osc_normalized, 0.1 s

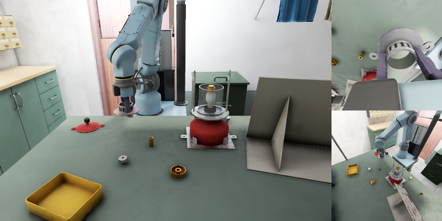R 463 -14 109, 1 1 -100, -89 -45 -1, 53. Base. Camera 1184 180 405, -92 -7 -39, -6 100 -3

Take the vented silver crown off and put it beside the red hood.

[-0.004, -0.084, -0.115, 0.001, 0.000, -0.092, -0.22, 0.000, 0.000, 0.000]
